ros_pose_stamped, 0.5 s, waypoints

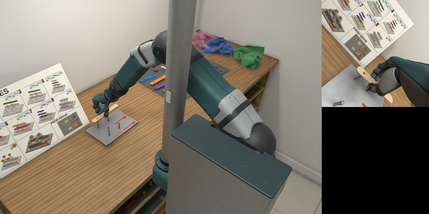R 74 664 75, 7 3 -100, -6 100 2, 15, tips 16 33 124, 23 62 125, 7 62 125. Base. Camera -495 -149 924, 59 50 -64, 66 -75 3
pose: {position: {x: 0.0738, y: 0.6642, z: 0.0754}, orientation: {x: -0.029, y: 0.999, z: 0.012, w: 0.037}}
gripper: {position: 0.0145}
thumb: {thumb_x: 0.0157, thumb_y: 0.0327, thumb_z: 0.1241}
index: {index_x: 0.0235, index_y: 0.0622, index_z: 0.1251}
middle: {middle_x: 0.0068, middle_y: 0.0622, middle_z: 0.1251}
base: {forward: 0.0000, left: 0.0000, turn_left: 0.000}

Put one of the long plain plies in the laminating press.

pose: {position: {x: 0.0749, y: 0.6644, z: 0.0705}, orientation: {x: -0.029, y: 0.999, z: 0.012, w: 0.037}}
gripper: {position: 0.0001}
thumb: {thumb_x: 0.0167, thumb_y: 0.0516, thumb_z: 0.1181}
index: {index_x: 0.0220, index_y: 0.0531, index_z: 0.1228}
middle: {middle_x: 0.0056, middle_y: 0.0534, middle_z: 0.1215}
base: {forward: -0.0001, left: 0.0000, turn_left: 0.000}
